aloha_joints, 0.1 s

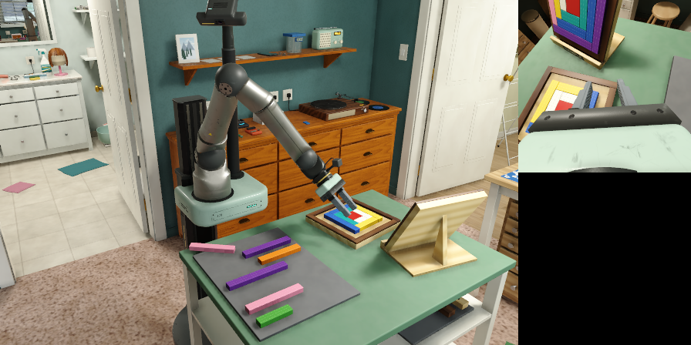R joints 10 31 51 131 46 -33 127, 502 282 121, 68 33 -66, 44 -90 0, 46. Torso joints 537. Base. Camera 1396 -595 783, -79 47 -40, 52 86 -2
[0.181, 0.540, 0.898, 2.283, 0.802, -0.584, 2.220, 0.42, 0.537, 0.000, 0.000, 0.000]

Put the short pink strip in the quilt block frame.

[0.412, 0.525, 0.962, 2.352, 0.572, -0.472, 2.265, 0.42, 0.537, 0.000, 0.000, 0.000]
